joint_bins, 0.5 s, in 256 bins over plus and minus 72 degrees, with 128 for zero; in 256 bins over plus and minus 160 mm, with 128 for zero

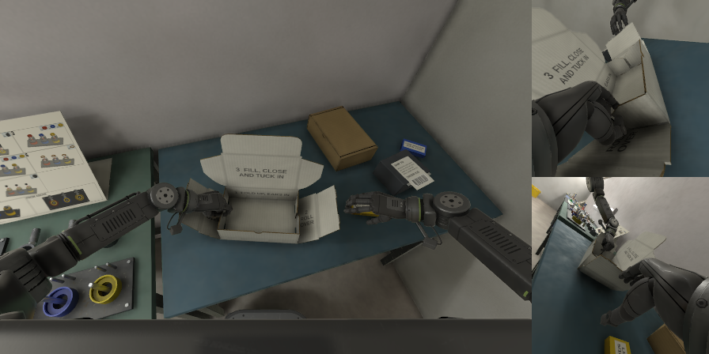R joints 0 57 -25 88 129 -55 -99, 396 -264 99, 14 46 -88, 26 84 48, 69, tips 13 0 105, 17 82 107, 4 81 105, -11 82 102, -23 81 90. L joints 25 46 -58 89 97 -38 -61, 425 128 39, -1 -23 -97, -33 92 -22, 0, tips 10 -33 88, 16 -45 91, 5 -37 53, -9 -36 46, -18 -35 43. Torso joints 846. Base. Head 0 56. Camera 119 -2 704, 56 0 -83, 0 -100 0

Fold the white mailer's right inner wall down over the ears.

133 129 118 147 117 146 147 222 128 126 128 128 126 128 128 128 128 128 128 128 128 128 128 128 128 128 128 128 128 128 0 128 128 128 128 128 128 128 128 128 128 128 128 128 128 128 128 128 128 128 128 128
